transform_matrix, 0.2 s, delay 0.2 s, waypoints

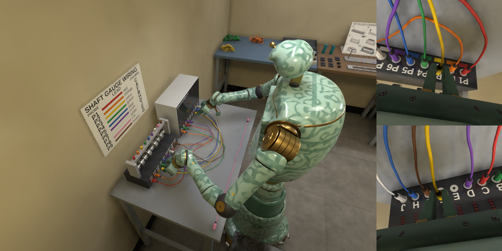R 550 -250 69, 66 2 -75, -2 100 1, 13. L 545 258 65, 64 2 -77, -1 100 1, 13. Base. Camera 121 799 1014, 32 -65 -68, -92 -40 -5
right matrix: -0.752 -0.015 0.659 0.550 -0.002 1.000 0.020 -0.250 -0.659 0.014 -0.752 0.069; gripper: 0.013
left matrix: -0.769 -0.013 0.639 0.545 -0.004 1.000 0.015 0.258 -0.639 0.009 -0.769 0.065; gripper: 0.013
base: 0.000 0.000 0.000

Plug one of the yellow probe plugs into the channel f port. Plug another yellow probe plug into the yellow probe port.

right matrix: -0.752 -0.008 0.659 0.555 0.002 1.000 0.014 -0.249 -0.659 0.012 -0.752 0.049; gripper: 0.000
left matrix: -0.766 -0.022 0.643 0.551 -0.012 1.000 0.020 0.259 -0.643 0.008 -0.766 0.049; gripper: 0.000
